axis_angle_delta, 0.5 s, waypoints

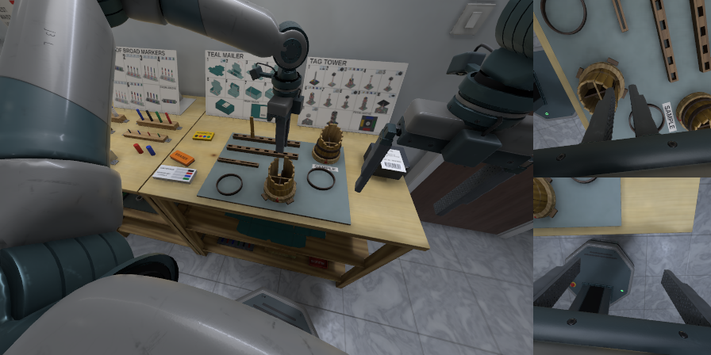R 399 -131 244, 0 0 -100, 0 -100 0, 128. L 550 150 162, 0 0 -100, 100 -1 0, 22. Base. Camera 127 28 522, 60 24 -76, 37 -93 0

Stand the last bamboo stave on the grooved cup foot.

right position: 0.1 0.1 0.0; rotation: -0.97 -0.20 -0.10 0.1
left position: 14.9 15.8 0.1; rotation: 0.02 0.01 1.00 9.4
base: 0.0 0.0 0.0
